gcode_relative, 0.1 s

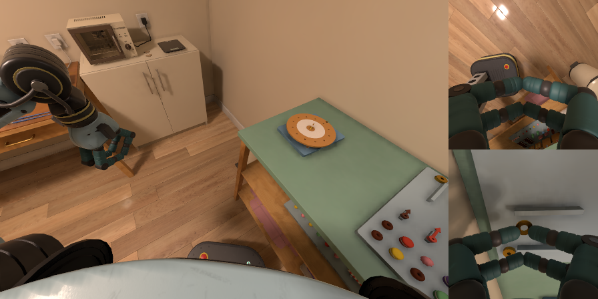R 337 -675 53, 10 6 -99, -57 82 0, 8, tips 19 -11 109, 19 13 110, -19 6 107, -19 -6 107. L 324 312 122, 0 0 -100, 98 -17 0, 0, tips 19 6 109, 19 -7 108, -19 -6 109, -19 7 109. Base. Camera 125 6 455, 60 6 -80, 11 -99 0

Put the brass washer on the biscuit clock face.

T1 G91 G1 X14.7 Y20.9 Z3.1 A-0.1 B-0.1 C-0.9 S0.0
